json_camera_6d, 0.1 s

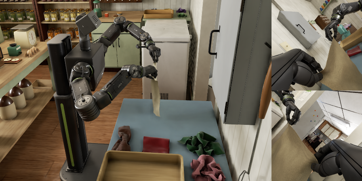R 98 -74 1486, 43 57 70, 62 -75 23, 0, tips 13 37 103, 19 47 105, 5 46 104, -8 36 47, -18 35 43. L 126 -189 1699, 21 98 -4, -29 10 95, 0, tips 13 -36 103, 20 -46 105, 5 -45 104, -9 -36 47, -18 -35 42. Base. Camera 1675, -3 -88 -47
{"right": {"position": [0.098, -0.074, 1.486], "rotation": [-0.652, -0.337, 0.679, 0.624, -0.747, 0.228], "gripper": 0.000, "thumb": [0.013, 0.037, 0.103], "index": [0.019, 0.047, 0.105], "middle": [0.005, 0.046, 0.104], "ring": [-0.008, 0.036, 0.047], "little": [-0.018, 0.035, 0.043]}, "left": {"position": [0.126, -0.189, 1.699], "rotation": [-0.935, 0.189, -0.300, -0.286, 0.098, 0.953], "gripper": 0.000, "thumb": [0.013, -0.036, 0.103], "index": [0.020, -0.046, 0.105], "middle": [0.005, -0.045, 0.104], "ring": [-0.009, -0.036, 0.047], "little": [-0.018, -0.035, 0.042]}, "base": [0.000, 0.000, 0.000]}

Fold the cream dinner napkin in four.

{"right": {"position": [0.112, -0.054, 1.498], "rotation": [-0.653, -0.337, 0.679, 0.624, -0.748, 0.228], "gripper": 0.000, "thumb": [0.014, 0.042, 0.101], "index": [0.018, 0.043, 0.103], "middle": [0.004, 0.043, 0.103], "ring": [-0.009, 0.037, 0.047], "little": [-0.018, 0.035, 0.043]}, "left": {"position": [0.140, -0.169, 1.711], "rotation": [-0.935, 0.192, -0.299, -0.286, 0.095, 0.954], "gripper": 0.000, "thumb": [0.013, -0.042, 0.101], "index": [0.019, -0.041, 0.103], "middle": [0.005, -0.042, 0.103], "ring": [-0.009, -0.036, 0.047], "little": [-0.018, -0.035, 0.043]}, "base": [0.000, 0.000, 0.000]}
